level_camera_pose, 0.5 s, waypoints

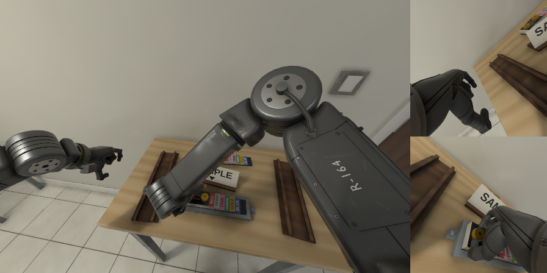R -51 469 240, 1 100 -1, 43 0 90, 17, tips 14 19 91, 14 59 92, 6 38 53, -9 35 47, -18 35 43. L -304 374 284, 0 100 1, -15 1 -99, 33, tips 13 -8 91, 13 -70 93, 6 -37 62, -9 -34 56, -18 -32 49. Base. Camera 507, 0 64 77, 100 0 0
R487617310501600499543500590017t500500500i500500500m500500500r500500500l500500500 L424593321500600501485501401033t500500500i500500500m500500500r500500500l500500500 B500500500

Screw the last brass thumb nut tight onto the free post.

R487617310500600499434501575018t499499500i500501500m500499508r500499506l501499505 L424593321500600500486500401033l501500499
